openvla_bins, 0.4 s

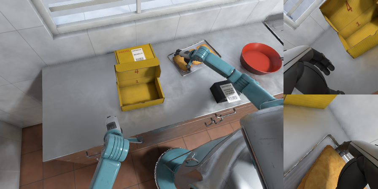R 282 -223 1089, 8 39 92, -52 -77 37, 96, tips 15 -29 113, 21 122 114, 4 122 115. L -111 158 692, -1 45 90, 41 82 -40, 50, tips 15 -15 125, 21 -79 125, 5 -79 126. Base. Camera 1777, 1 -45 -89

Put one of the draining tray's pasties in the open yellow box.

128 128 128 128 128 128 255 128 134 131 128 125 130 128 128 129 128 128 128 128 128 128 133 128 128 128 128 128 128 128 128 128 128 128 128
